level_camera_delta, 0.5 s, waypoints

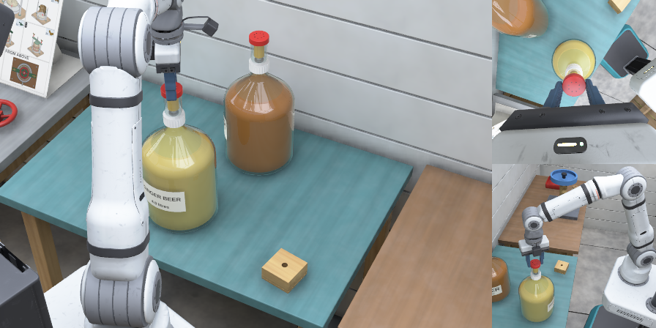R -164 1001 1361, 0 100 0, 5 0 -100, 44. Camera 1353, -1 67 75, 100 1 0

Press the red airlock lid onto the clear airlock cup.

R500497500500500500518
